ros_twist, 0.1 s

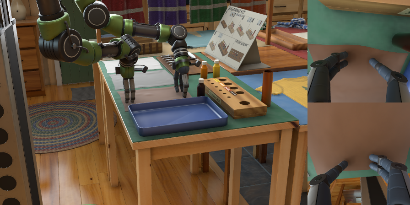R 337 154 817, -1 0 -100, 11 -99 0, 51, tips 0 -35 145, 12 33 146, -12 33 146. L 568 174 817, 0 0 -100, 11 -99 0, 50, tips 0 34 145, 12 -33 146, -12 -33 146. Base. Camera 271 -1400 1389, 10 93 -36, 99 -12 -3

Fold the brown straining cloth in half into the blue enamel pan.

right_twist: {linear: {x: 0.006, y: -0.003, z: 0.002}, angular: {x: 0.00, y: 0.00, z: 0.00}}
right_gripper: {position: 0.049}
right_thumb: {thumb_x: 0.000, thumb_y: 0.022, thumb_z: -0.001}
right_index: {index_x: 0.000, index_y: -0.014, index_z: -0.001}
right_middle: {middle_x: 0.000, middle_y: 0.000, middle_z: 0.000}
left_twist: {linear: {x: 0.000, y: 0.000, z: 0.000}, angular: {x: 0.00, y: 0.00, z: 0.00}}
left_gripper: {position: 0.049}
left_thumb: {thumb_x: 0.000, thumb_y: -0.022, thumb_z: -0.002}
left_index: {index_x: 0.000, index_y: 0.011, index_z: -0.001}
left_middle: {middle_x: 0.000, middle_y: 0.010, middle_z: -0.001}
cmd_vel: {linear: {x: 0.000, y: 0.000}, angular: {z: 0.00}}
